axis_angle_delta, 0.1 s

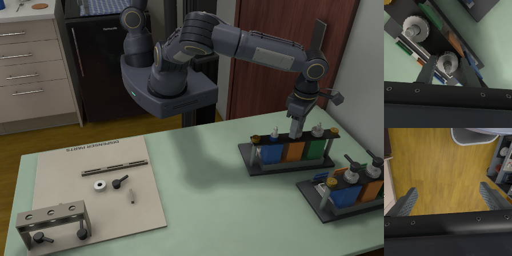R 250 -279 305, 0 0 -100, 0 100 0, 110. L -149 649 142, 0 1 -100, 91 42 0, 41. Base. Camera 510 1196 775, -37 -69 -62, -88 47 1

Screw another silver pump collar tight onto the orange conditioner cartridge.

right position: 0.0 0.0 0.0
left position: 0.0 0.0 0.0; gripper: 3.2
base: 0.0 0.0 0.0
